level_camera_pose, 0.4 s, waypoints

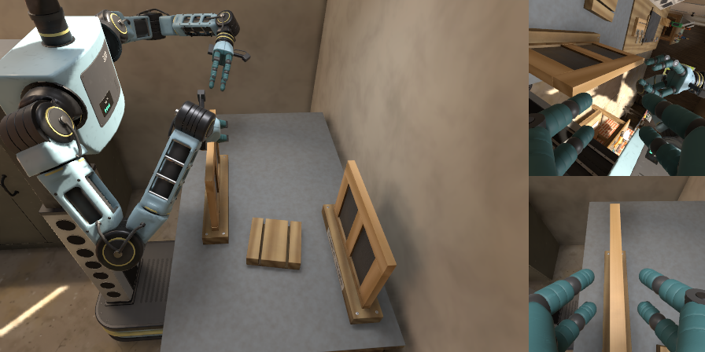R -140 556 708, -4 70 71, 100 -1 6, 41, tips 19 -29 131, 19 29 131, -19 29 131, -19 -29 131. L -133 527 943, -9 47 -88, 24 -85 -48, 46, tips 18 31 131, 19 -31 131, -19 -31 131, -19 31 131. Base. Camera 880, 2 71 70, 100 -3 0
R465639427496570571600499506041t500500500i500500500m500500500r500500500 L467632486491547412524415452046t500500500i500500500m500500500r500500500 B500500500

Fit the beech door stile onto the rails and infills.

R465632424496570571600499506041i500500499 Lt500499500
